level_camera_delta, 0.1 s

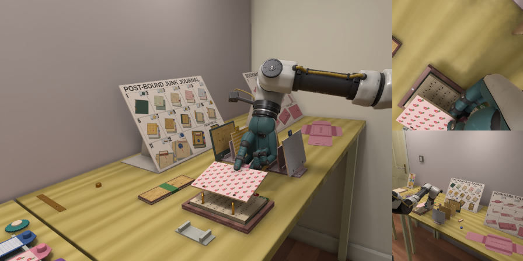R 83 238 563, -58 37 -73, 24 93 29, 0, tips 15 40 124, 23 52 125, 6 52 125, -10 43 56, -22 42 51. Base. Camera 1092, -1 25 97, 100 5 0

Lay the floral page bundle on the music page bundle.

R497510497497500503501t507541475i495477488m498478486r500499500l500500500
